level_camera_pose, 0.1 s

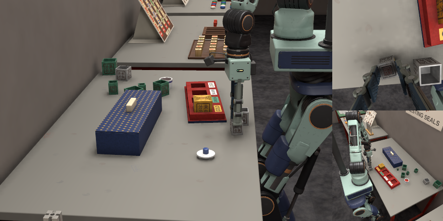R 191 558 1420, -1 100 -1, -3 1 100, 33. Base. Camera 614, -1 35 94, 100 3 0
R548640605499600499497501600033 B500500500

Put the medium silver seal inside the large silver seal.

R548637605499600499497501600000
